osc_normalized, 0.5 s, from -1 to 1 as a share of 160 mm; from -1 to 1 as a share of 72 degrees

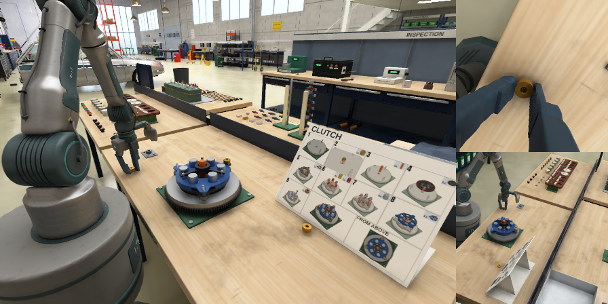R 165 376 13, 4 2 -100, 83 55 5, 25. Base. Camera 269 -588 494, 28 86 -42, 95 -31 -1

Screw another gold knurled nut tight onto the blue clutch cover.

[0.012, -0.015, 0.065, 0.006, 0.001, 0.017, 1.00, 0.000, 0.000, 0.000]
